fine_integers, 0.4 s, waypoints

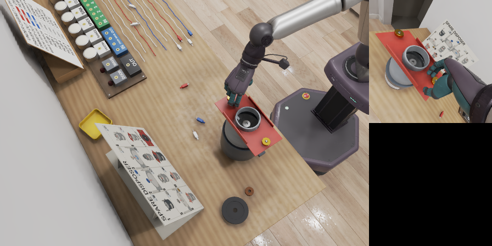R 614 -111 239, 0 0 -100, 92 39 0, 36, tips 15 21 125, 24 72 125, 6 73 125, -10 40 66, -22 39 59. Base. Camera 1023 260 1207, -18 -37 -91, -85 53 -5
61350,-11089,23940,17300,26200,-18,3648,1473,2112,12475,2397,7243,12526,636,7276,12549,-1007,4015,6578,-2153,3935,5917,0,0,0

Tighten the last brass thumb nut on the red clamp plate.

62573,-14300,23896,17312,26228,-31,3584,1476,2114,12476,2394,7250,12524,648,7112,12509,-1010,4023,6594,-2087,3935,5856,-17,6,3
